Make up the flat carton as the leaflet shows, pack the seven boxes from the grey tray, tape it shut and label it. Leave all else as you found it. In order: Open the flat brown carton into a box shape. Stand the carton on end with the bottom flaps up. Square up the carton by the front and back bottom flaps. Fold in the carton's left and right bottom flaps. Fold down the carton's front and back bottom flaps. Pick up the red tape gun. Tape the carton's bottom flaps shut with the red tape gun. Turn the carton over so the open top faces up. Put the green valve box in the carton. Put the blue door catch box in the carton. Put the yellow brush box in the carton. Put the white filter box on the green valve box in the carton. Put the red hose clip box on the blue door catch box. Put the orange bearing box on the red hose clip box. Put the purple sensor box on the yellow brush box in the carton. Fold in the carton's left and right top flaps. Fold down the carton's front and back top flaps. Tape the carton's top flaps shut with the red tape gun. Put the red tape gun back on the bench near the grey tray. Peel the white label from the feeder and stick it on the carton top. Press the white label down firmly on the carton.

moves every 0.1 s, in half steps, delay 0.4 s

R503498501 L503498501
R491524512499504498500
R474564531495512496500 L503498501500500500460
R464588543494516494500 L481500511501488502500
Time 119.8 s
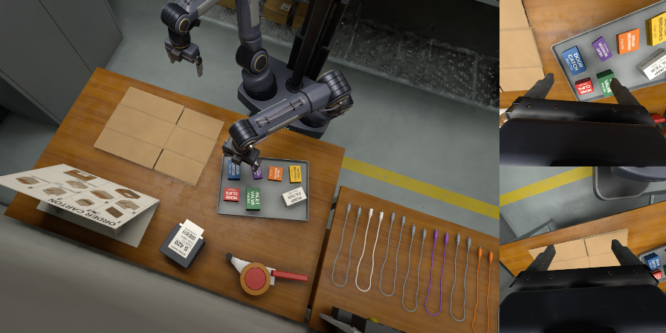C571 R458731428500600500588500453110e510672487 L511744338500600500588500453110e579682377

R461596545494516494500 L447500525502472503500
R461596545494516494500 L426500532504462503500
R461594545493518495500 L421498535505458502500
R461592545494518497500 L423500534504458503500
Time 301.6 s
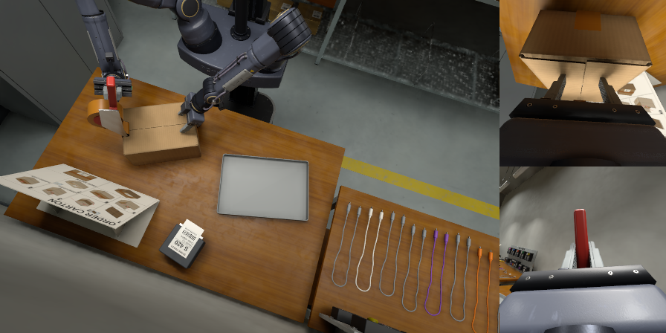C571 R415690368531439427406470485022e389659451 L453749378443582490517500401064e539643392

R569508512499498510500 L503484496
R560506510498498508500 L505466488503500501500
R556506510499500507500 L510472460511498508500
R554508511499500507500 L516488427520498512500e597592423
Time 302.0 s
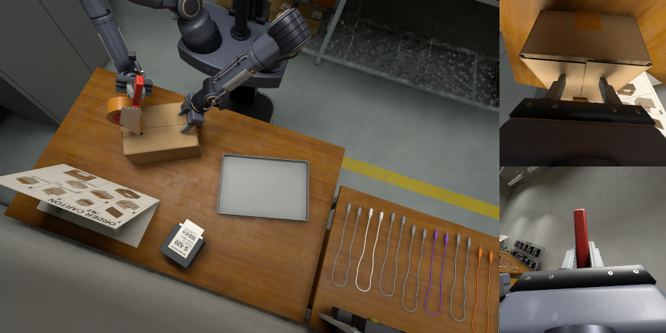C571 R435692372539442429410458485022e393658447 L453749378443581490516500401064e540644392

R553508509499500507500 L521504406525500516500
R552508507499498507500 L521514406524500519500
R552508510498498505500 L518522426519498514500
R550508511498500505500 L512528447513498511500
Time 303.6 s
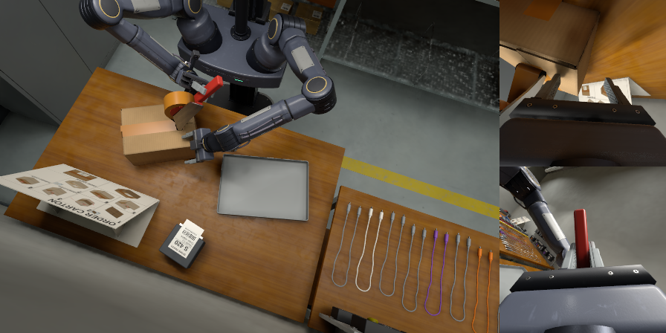C571 R486699380554452431426434488022e406664424 L459752352430570509515527405085e568682371

R544504509499500498500
R541508507501500497500
R528520505
R511528503497500504500
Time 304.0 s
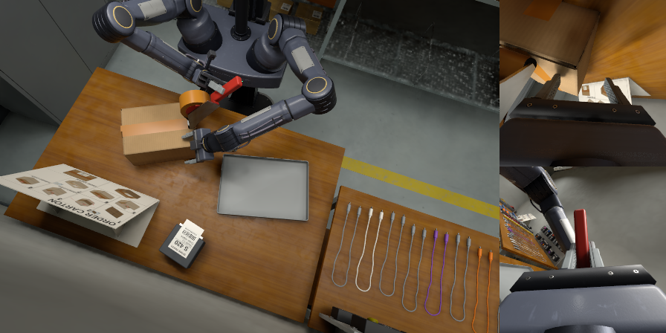C571 R501701383558455432431429488022e417667415 L459752352429570509515528405085e568682371

R491522500
R478510498
R481504499
R490506499498500505500
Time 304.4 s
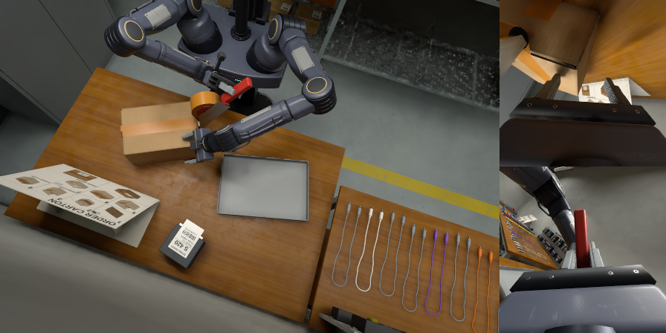C571 R507705383557454432429431488022e422673410 L459752352429570509515528405085e568682371

R496518500
R496528500
R496530500
R497530499
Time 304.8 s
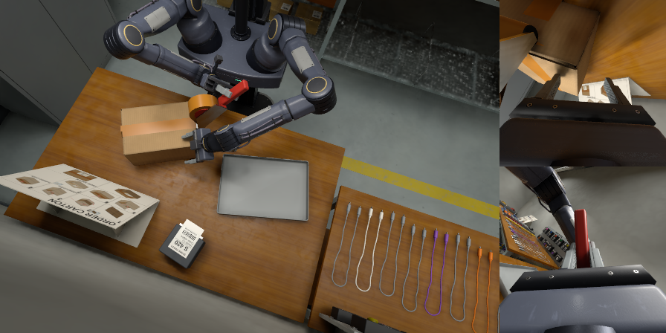C571 R504708383557453432429431487022e421676409 L459752352429570509515528405085e568682371

R497534499
R493530499498502505500
R480508497499502498500e479520507
R469486497501502493500e454516521
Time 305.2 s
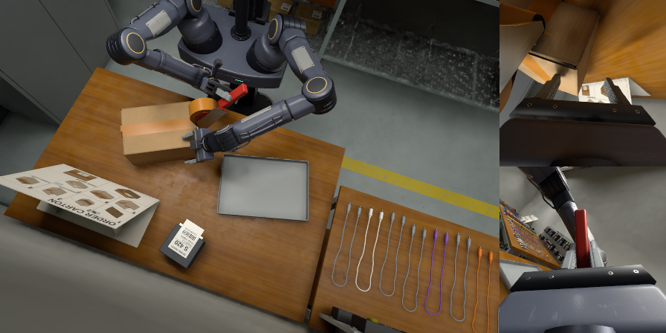C571 R504714383557454432429431487022e421683407 L459752352429570509515528405085e568682371

R476484498500502496500
hold
R496500500
hold
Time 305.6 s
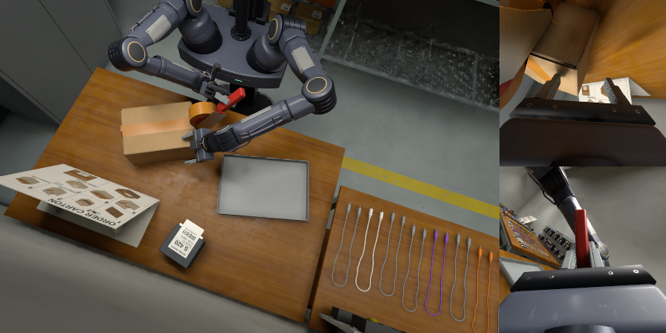C571 R501717383555451432425435487022e420688406 L459752352429570509515528405085e568682371

R500498500
R521490504
R544478509499502507500 L503508501
R545456514 L508488493
R529436518 L517464481
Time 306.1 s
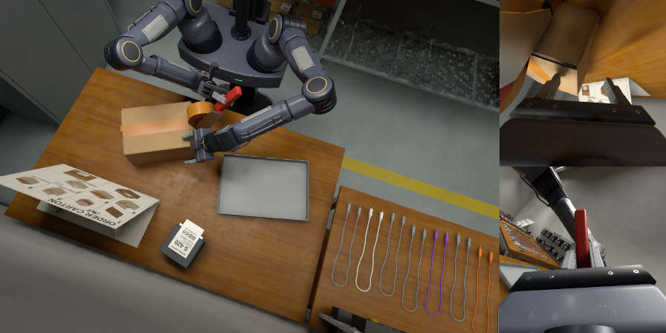C571 R499716382553450432423437486022e416689408 L459752352429570509515528405085e568682371

R512418525 L536444466
R502416531 L552444457
R499444523 L540464469
L513488490500500500500
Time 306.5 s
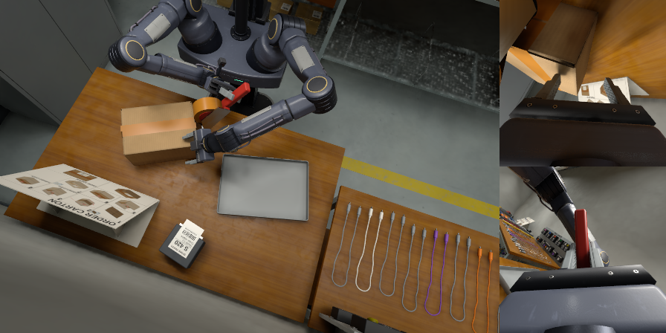C571 R507709384553451431425436487022e420687406 L460750350430571509515527405084e569681372

R498496501
hold
hold
hold
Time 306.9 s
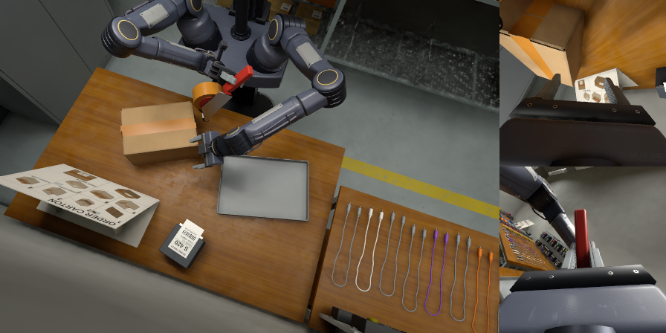C571 R507696389554452431425435487022e419675410 L468741343431572508515526405084e575677374

R499500503 L497500504
R497500504
hold
hold
hold
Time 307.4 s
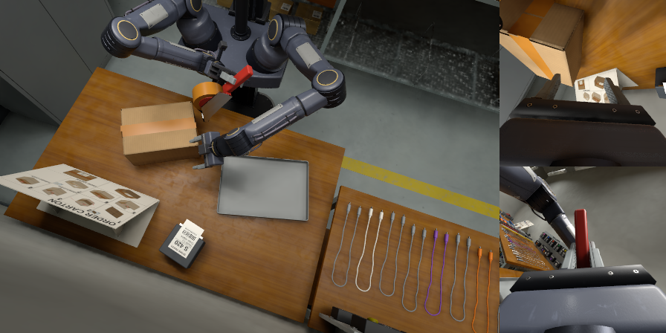C571 R507696389553451431425436487022e419675410 L468741343431572508515526405084e575677374

R465470508
R425444514
R397454521 L498498505
R385478523
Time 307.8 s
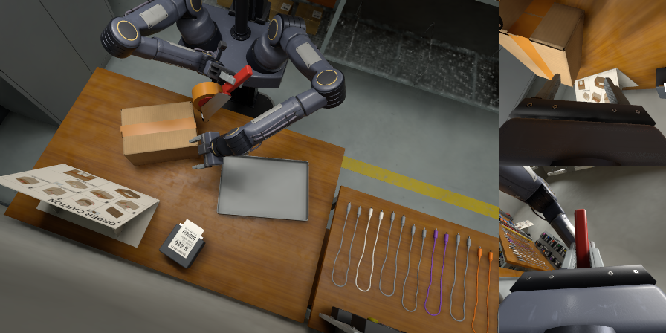C571 R507696389553451431425436487022e419675410 L468741343431572508515526405084e574677374

R379494522
R381498521
R379498522
R381498521
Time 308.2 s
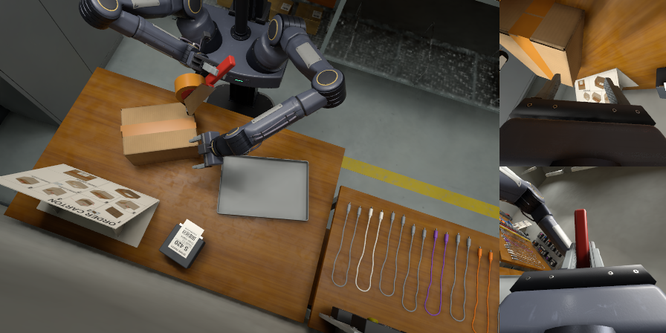C571 R490688392554451431425436487022e406662425 L468741343431571508515526405084e575677374

R378500520509504500500
R377502518523508496500
R378502516534512495500 L501498502
R377504514539514496500
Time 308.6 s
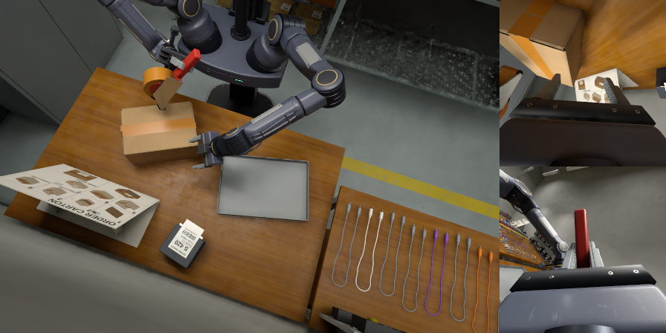C571 R460688396554451431425436487022e394649457 L468741343431572508515526405084e575677374

R377504514541514495500
R375504515541516495500
R374504516541516495500
R373506519541514495500 L501494502
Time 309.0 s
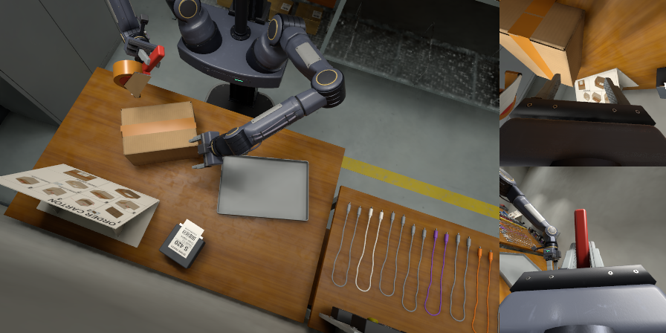C571 R433690400546468417421443478022e404636477 L468741343431572508515526405084e574677374

R376506519541514495500 L501468502
R377506518543514494500 L501440502
R377506521544516496500 L501426502
R375508522544516496500 L503426501e502470515
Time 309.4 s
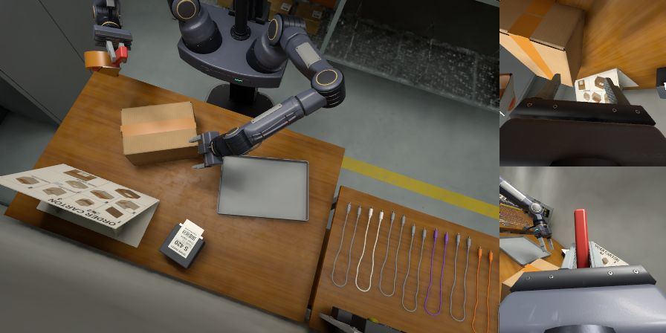C571 R409691403537491408416454471022e414629484 L468741343431572508515526405084e574677374

R379508522541514495500 L503428501e501474513
R380506524543514494500 L501426502e498472513
R379506525543514494500 L501424502
R381506525543514494500 L501428502
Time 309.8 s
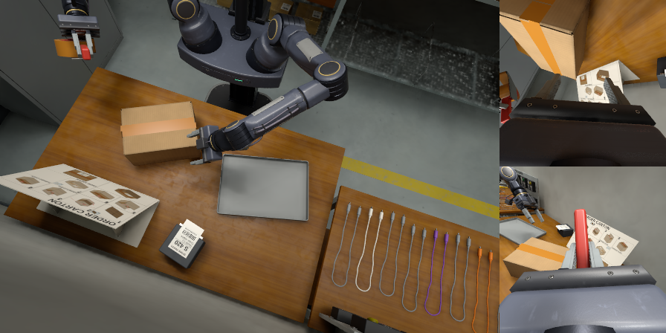C571 R382693407527519406411468468022e417627487 L467729343431572508516526405084e575671377

R379506525544514496500 L501426502
R383506524544514496500 L503428501
R395506522538514495500 L504434503
R406504521534512495500 L504442503
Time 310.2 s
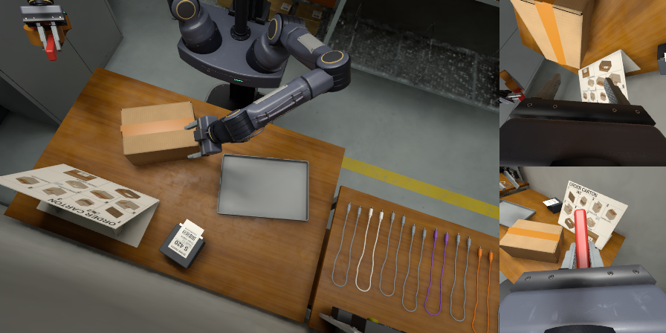C571 R351696413519550416406486470022e408632482 L467711343431572508516526405084e574663381

R426502516529508498500 L504454503
R467500507 L503478501
hold
hold
